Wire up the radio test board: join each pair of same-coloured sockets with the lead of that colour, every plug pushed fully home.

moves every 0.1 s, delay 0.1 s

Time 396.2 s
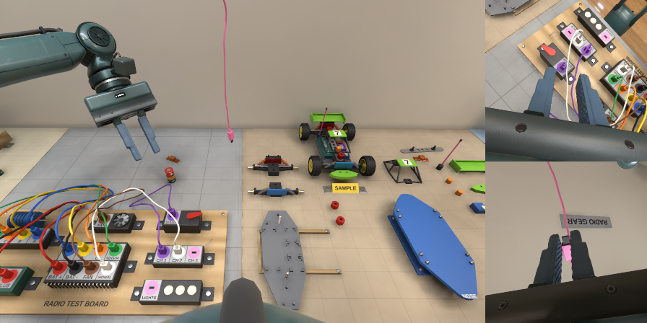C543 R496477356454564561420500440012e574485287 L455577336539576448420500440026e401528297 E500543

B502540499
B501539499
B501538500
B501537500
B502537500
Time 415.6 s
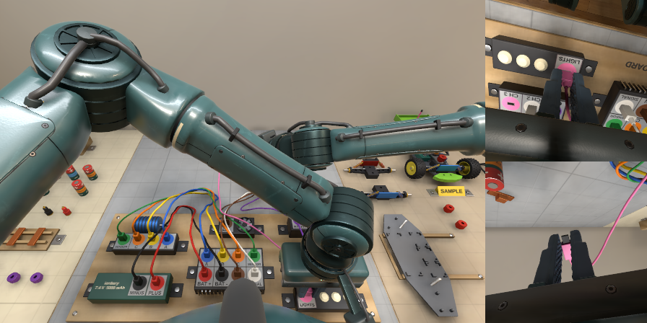C543 R502595355454564561420500440012e595535301 L528612286500600500400500502012e462526308 E500543

L500509500
L500508500
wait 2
L500503500
L500499500
hold
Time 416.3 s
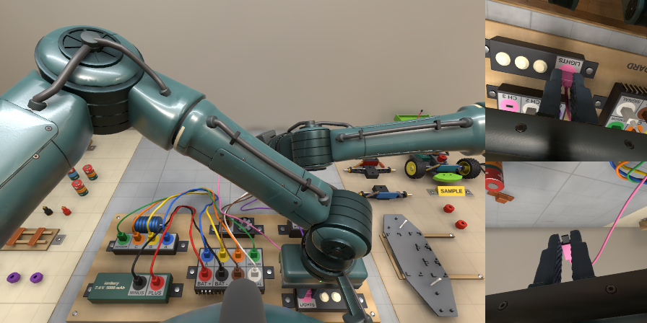C543 R502595355454564561420500440012e595535301 L528613286500600500400500502012e463526308 E500543

R500499500
hold
hold
L500498500500500500510
L500498500500500500508
hold
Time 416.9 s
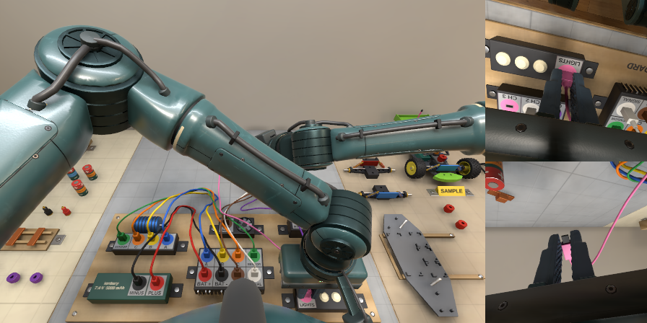C543 R502595355454564561420500440012e595535301 L528613286500600500400500502013e462526308 E500543

hold
R502500500 L500498500
R514500498e511496493 L500487500
R529500496e523495485 L499473501499499500500
R541500494e534496476 L498461501496496499500
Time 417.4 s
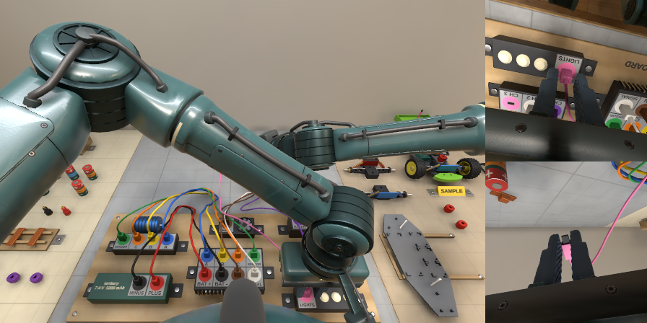C543 R505595355454564561420500440012e597534300 L528610286500600500400500502020e462525308 E500543

R547500494e536494471 L493458503493494498500
R550501493 L478469510491492497500
R549501492 L464484516491491497506
R544501489 L457496518491492497500
R534500486 L455500519492493497500e444508497
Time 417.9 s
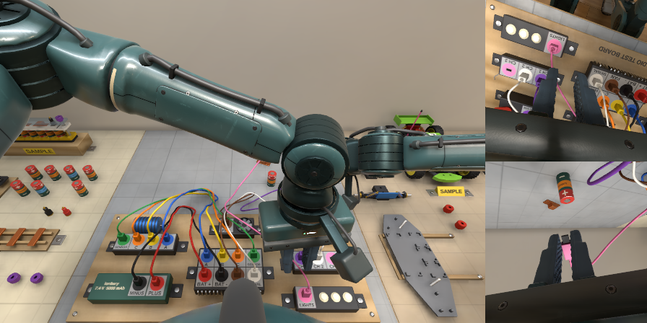C543 R530595351454564561420500440012e616532283 L518593290505599488401504489025e443520309 E500543

R501500486 L455501520492493498500e445506492
R467500487e487505519 L455501520492493498500
R450501489e475506534 L454501520492493498500
R449500491e469507536 L455501520493493498500
R450500490e468508534 L456500521493493498500
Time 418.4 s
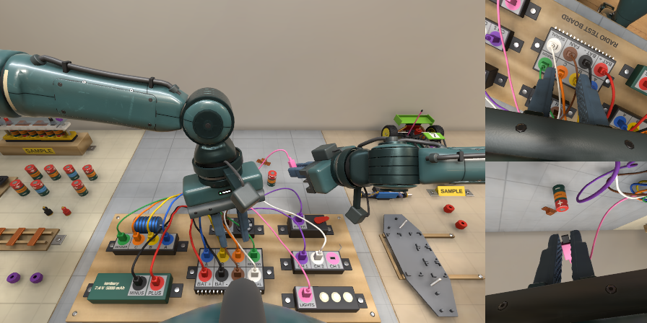C543 R526595344454565561420500440012e616534283 L494593301513596474403506475026e413525305 E500543

R450499490e463508533 L458498523492493498500
R450499490e460506531 L466492529491492498500
R450500490e457508529 L477485535490491498500
R453500491e457507524 L491478539490491497500e501499500
R458499492e459505519 L501475541491491497500e517501511
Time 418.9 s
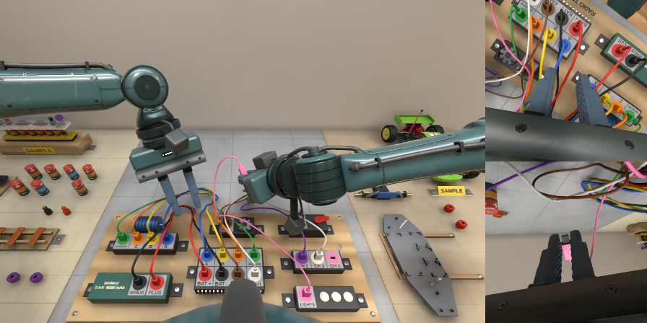C543 R501595339454565561420500440012e595537301 L475590314521590463408506461026e398528298 E500543

R465500493e466505514 L505474542490491498500e525503515
R475500495e476503509 L507476540491491498500e529500516
R487500497e488503504 L512490530491491497500
Re498499501 L516506516492492497500
L514515504495495498500
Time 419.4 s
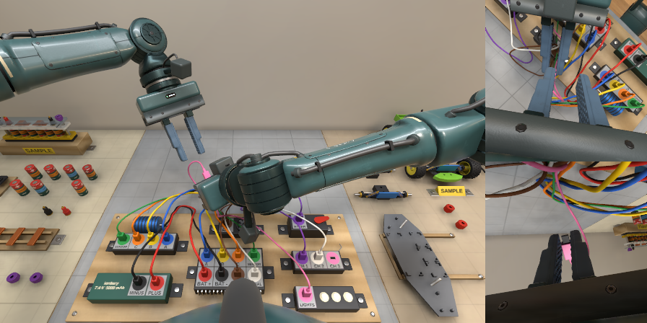C543 R482595335454565561420500440012e579540308 L477577337535580451417502444026e411530305 E500543

L509515496498498500500
L505510495500499500500
hold
R500500500
hold
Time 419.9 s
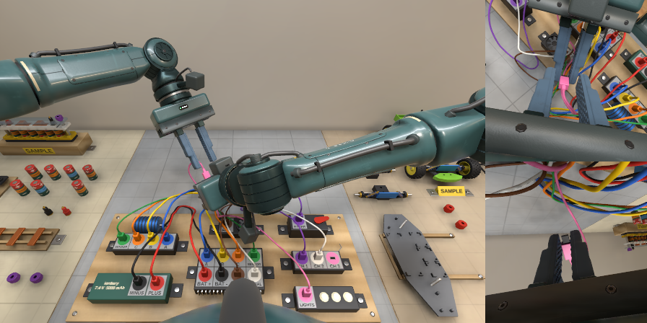C543 R482595335454565561420500440012e579539308 L482583337539576449420500440026e413534306 E500543

L499501500
L498510501
L497519502
L498520501
L501516498
L502509497
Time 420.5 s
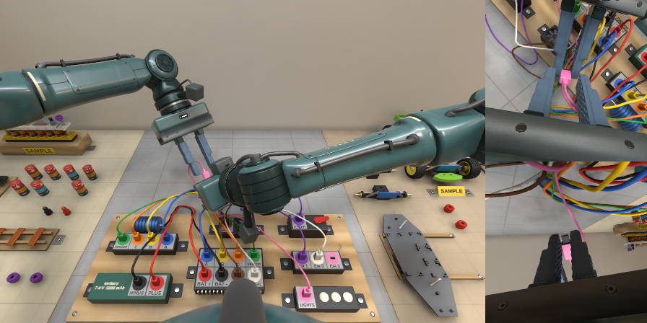C543 R482595335454565561420500440012e579539308 L481589337539577449420500440026e413537306 E500543

L501504499
hold
hold
L500499500500500500474
hold
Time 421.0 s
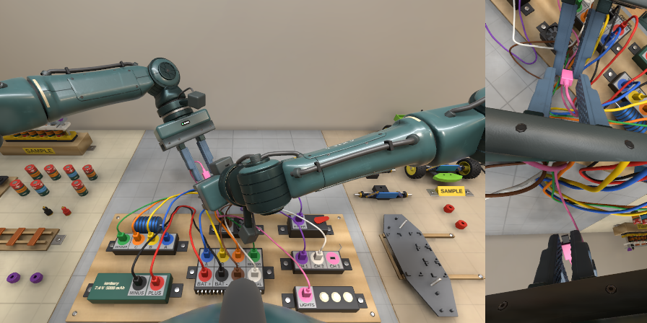C543 R482595335454565561420500440012e579539308 L481592337539577449420500440026e413538306 E500543

hold
hold
hold
hold
R500500500501500500513
hold
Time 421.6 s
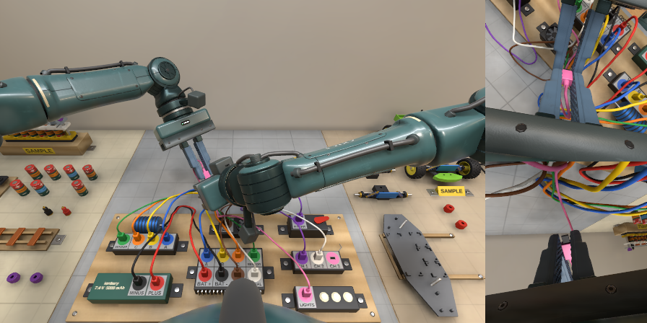C543 R482595335454564561420500440012e579539308 L481592337539577449420500440012e413538306 E500543

hold
hold
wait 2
R513497493498501500500
R527495486496503499500
R541496489492506497500
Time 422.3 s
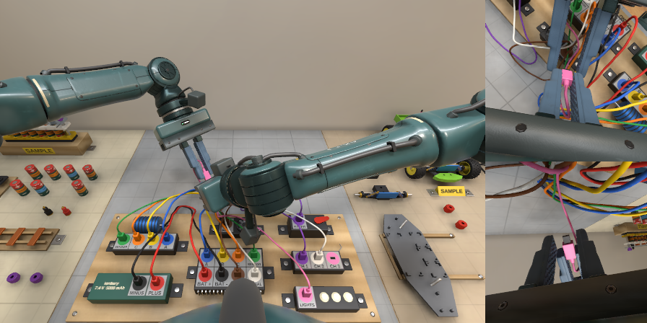C543 R484594334455565561420500440025e581539307 L482592336539576449420500440012e413538306 E500543

R551499496488509496500e536482483
R556501500486510495500e538480479
R557502501485510495500e539484475 L501500500
R557502502485511495500e537488473 L505497500503503501500
R557502503485511495500e531488473 L512493500506506502500
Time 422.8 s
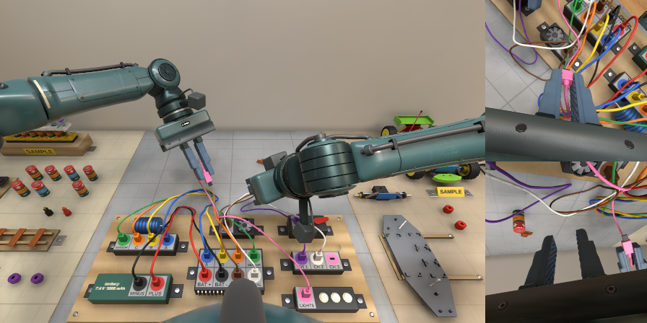C543 R511594331468580551411494454025e601532297 L482592337539577449420500440012e413538306 E500543

R557502502485511495500 L526494491510509504500e515484505
R556501502486511495500 L538499480512511504500e519483506
R556501501486510495500 L543500475512512504500
R555501501485510495500 L543501475512511504500
R556501501485511494500 L544501475512511504500
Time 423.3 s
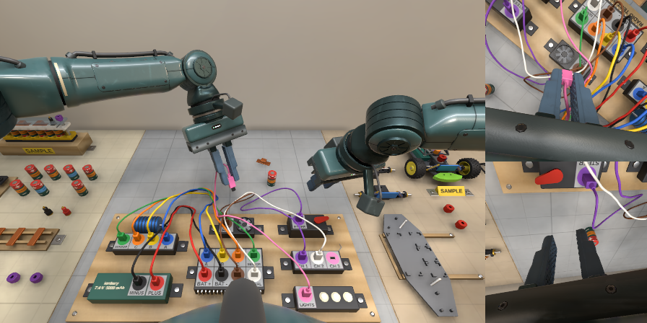C543 R542594332484593532403492475025e616528282 L497590329525587458411504455012e422531309 E500543

R555500502486511494500 L544501475512511503500
R553500501486510495500 L543501475512511503500e539484502
R550500501487510495500 L544500475513512504500
R540500500489508496500 L544500475513512504500
R530500500492506497500e501499498 L543500473512512504500
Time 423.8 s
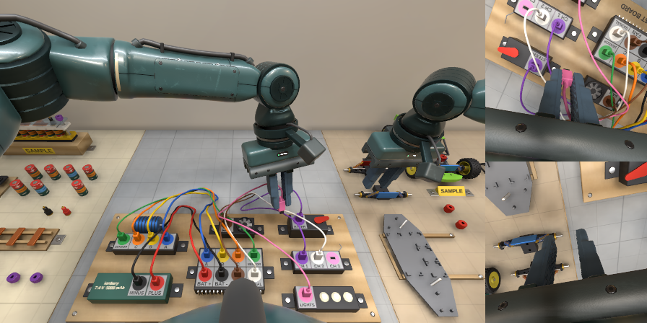C543 R572594332497600508400497496025e623529273 L521591315511597476403505477012e442523310 E500543

R516500500496503498500e500497499 L542500472512511504500
R505500500499501499500 L539503472512511503500
L530515478510509502500
L519527488507506502500e529508492
L509528499503503501500e517510496
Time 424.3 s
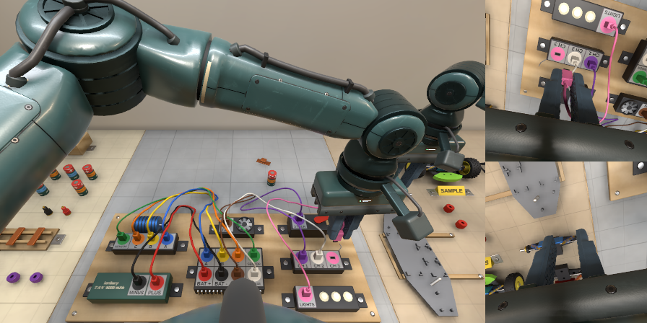C543 R580594332500600500400500502025e623528273 L540592301501600496400501498012e468519305 E500543

L503520508
L500511507
hold
hold
hold
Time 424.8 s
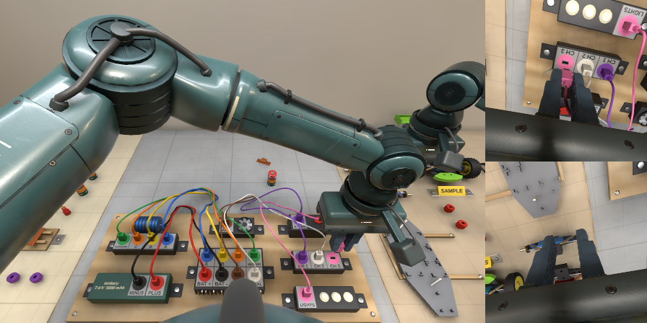C543 R580594332500600500400500502025e623528273 L544603302500600500400500502012e472523304 E500543

L500506501
L501513502
L501516502e502514502
L501515501e500518503
L500513500e501514502
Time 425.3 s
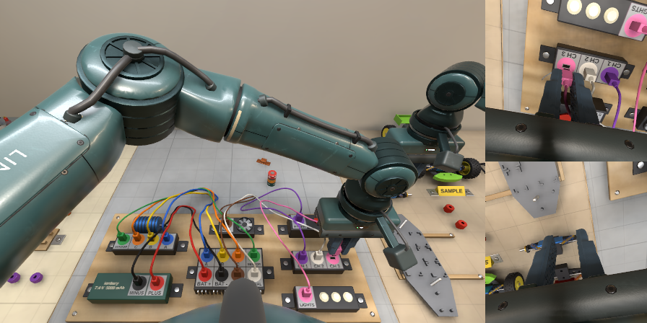C543 R580595332500600500400500502025e623528273 L544609302500600500400500502012e473527304 E500543

L500510500e500509501
L500505501
hold
hold
L500506501
L500509501
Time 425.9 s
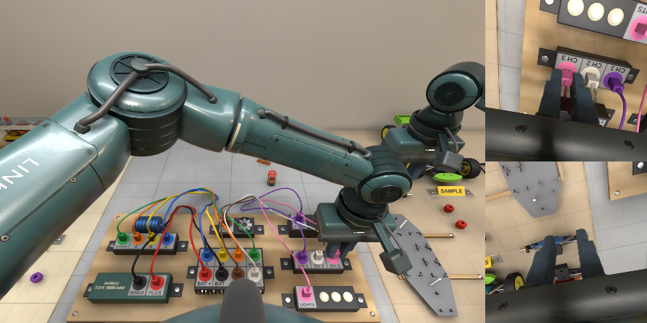C543 R580595332500600500400500502025e623528273 L545611302500600500400500502012e473531305 E500543

L500510501
L499511501e500509501
L499510501e500509501
Le499506501
hold
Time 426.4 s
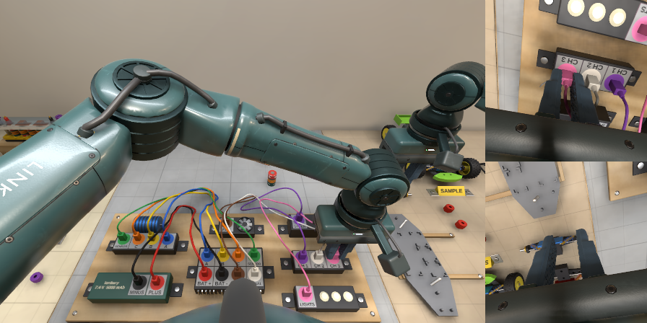C543 R580594333500600500400500502025e623528273 L545612302500600500400500502012e473533305 E500543

hold
L500503501
L500499501
L500498501
hold
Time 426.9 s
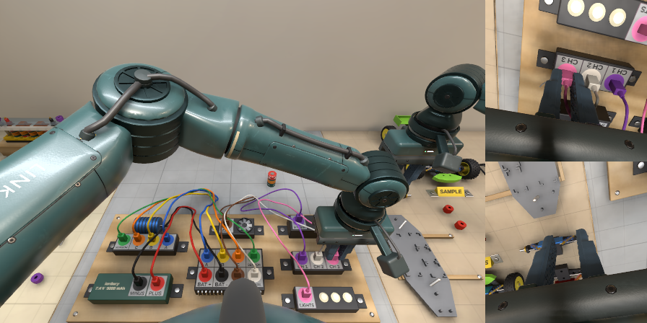C543 R580595332500600500400500502025e623528273 L545613302500600500400500502012e473534305 E500543

hold
hold
L500500500500500500500
hold
hold
hold
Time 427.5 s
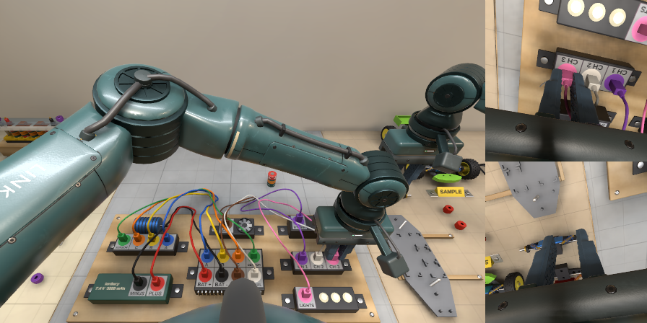C543 R580595332500600500400500502025e623528273 L545613302500600500400500502012e473534305 E500543

L500500500500500500510
L500500500500500500508
hold
hold
L500499500
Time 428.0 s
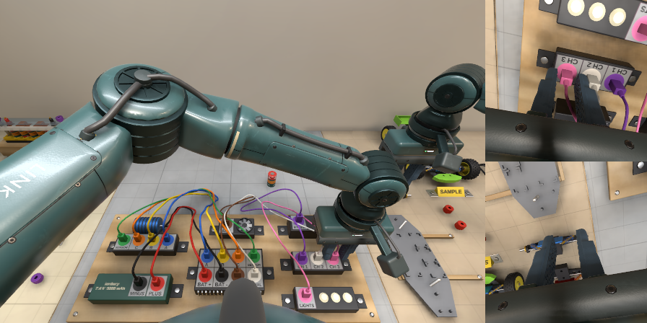C543 R580595332500600500400500502025e623528273 L545613302500600500400500502022e473534305 E500543

L499487500
R499500500500500500515 L498471501501500500500
R492500495 L486467503
R483500489 L471471506
R475500484 L458482509e458482509
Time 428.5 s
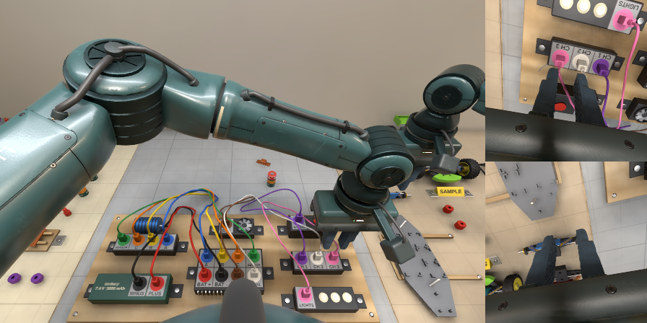C543 R578595332500600500400500502025e623528273 L542603303500600501400500502020e469528306 E500543

R471500482 L450492510499500500520e452486508
R475500484 L448497510
R482500488 L447498511
R490500493 L447499511
R496500498 L447499510e450493494
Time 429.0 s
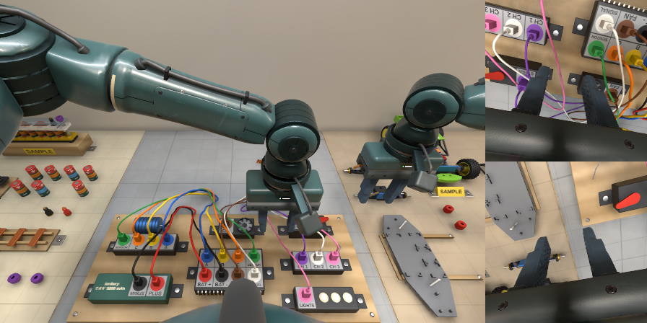C543 R565595323500600500400500502040e621527275 L513598309501600500400501502040e442522310 E500543

L447499511e452495491
L448498511e451498488
L447499510e452499484
L447498510
L448498511
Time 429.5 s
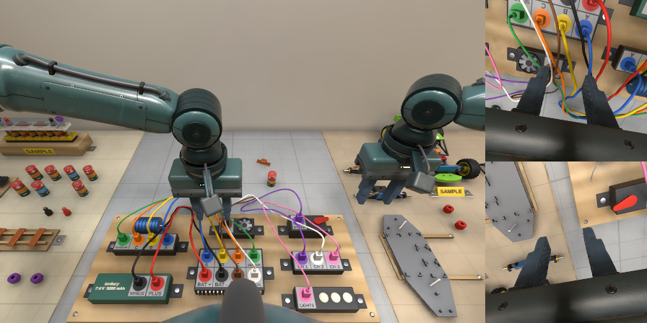C543 R565595323500600500400500502040e621527275 L483597315501600500400501502040e414520304 E500543

L447498511
L446499511e459502472
L447499510501500501500
L449498510
L452499510
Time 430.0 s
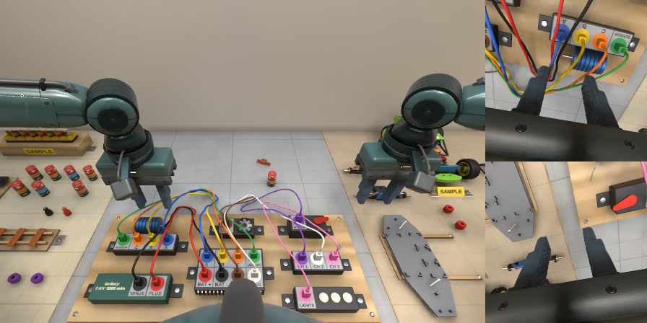C543 R565595323500600500400500502040e621527275 L454596321501600500400501502040e390522289 E500543

L459499509
L468499507
L482499504
L494499501
hold
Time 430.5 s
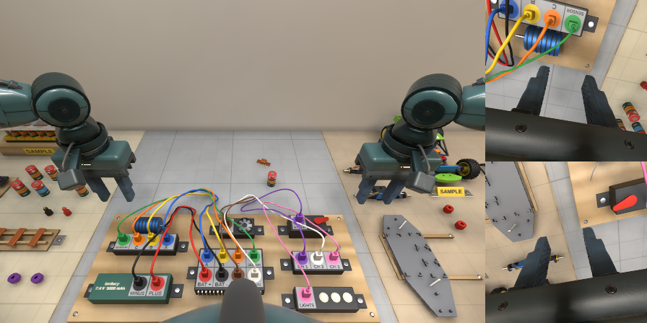C543 R565595323500600500400500502040e621527276 L437595325500600500400500502040e379526278 E500543

hold
hold
hold
hold
hold
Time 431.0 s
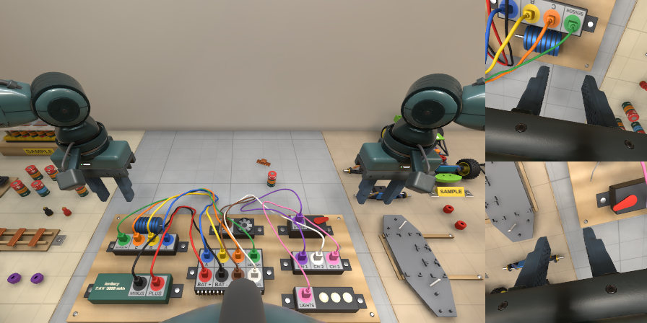C543 R565595323500600500400500502040e621527276 L437595325500600500400500502040e379526278 E500543

hold
hold
hold
hold
hold
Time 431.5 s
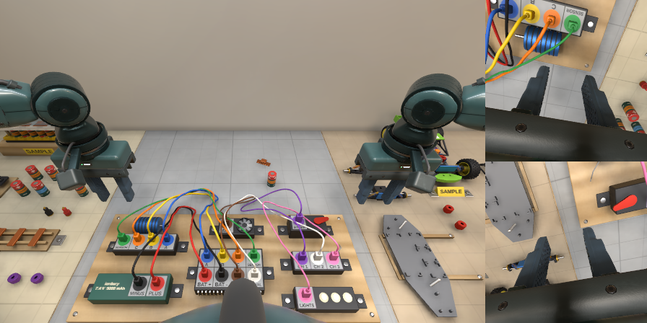C543 R565595323500600500400500502040e621527276 L437595325500600500400500502040e379525278 E500543

done
